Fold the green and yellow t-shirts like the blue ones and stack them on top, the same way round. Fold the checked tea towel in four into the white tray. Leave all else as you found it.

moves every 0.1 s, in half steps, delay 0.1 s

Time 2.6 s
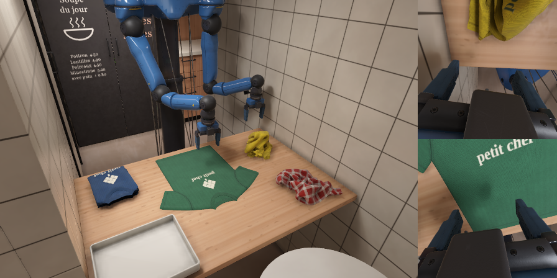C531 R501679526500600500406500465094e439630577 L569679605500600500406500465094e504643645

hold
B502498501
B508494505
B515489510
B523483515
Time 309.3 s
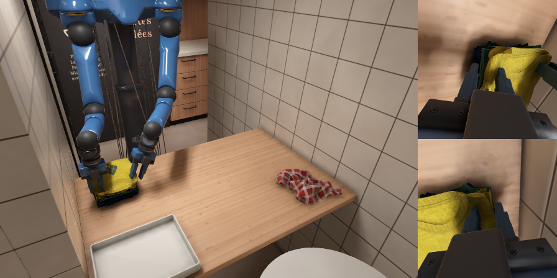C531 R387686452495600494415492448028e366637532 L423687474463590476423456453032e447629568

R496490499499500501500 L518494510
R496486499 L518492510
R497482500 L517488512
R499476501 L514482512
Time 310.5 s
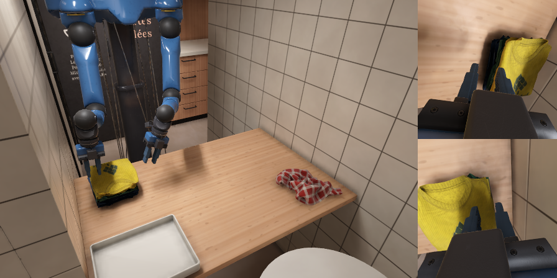C531 R388666458498599484415491449028e365639537 L440672488468592476421460453032e452636580

R512464558489502491500 L571480571500500483500
R513466562487500490500 L574482571502500482500
R514468567486500488500 L574484571502500479500
R513468568485502490500 L574484571502500479500
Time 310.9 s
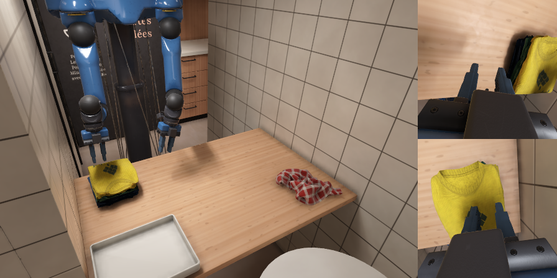C531 R391659471506596474414492450028e362643550 L456668503481595476417471453032e454641591

R514470570487502490500 L574486571502500479500
R514472570490502490500 L574486571502500479500
R513474565492502491500 L568488565503500480500
R512478558494502494500 L558490555502500482500
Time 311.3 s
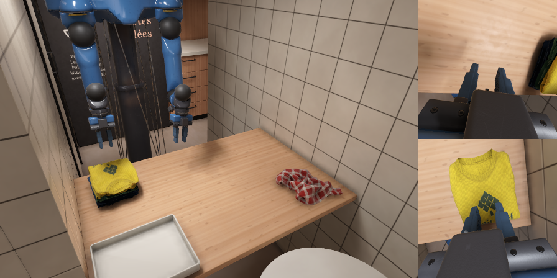C531 R394652487512593466412494452028e358646564 L471665518495597477413485453032e455643601

R509486544496502496500 L543494539502502487500
R505492528 L529496525502502490500
R503496511500500497500 L514498512
hold
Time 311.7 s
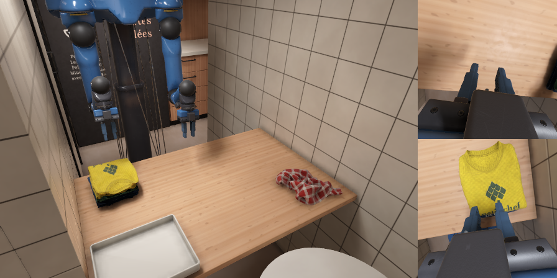C531 R395650494514592463412495453028e355646569 L478664525502597477412491453032e455644605

R499500499500500500500
hold
hold
B502505500
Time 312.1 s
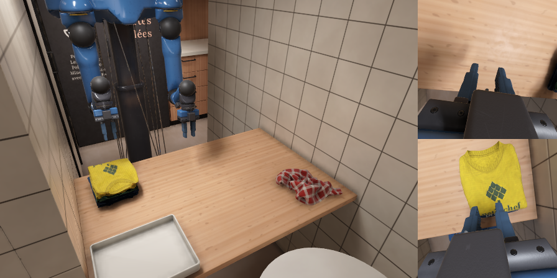C531 R395650493514592463412495453028e355646569 L478664525502597478412491453032e455644605

B505515500
B509527500
B512536500
B515545500
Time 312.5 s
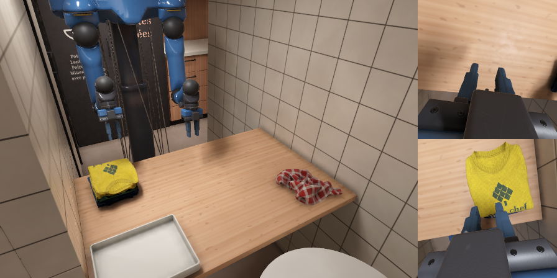C531 R405650495515592463412495453028e366646570 L487663526503597478412492453032e465644606

B517552500
B518557500
B519559499
B520561499
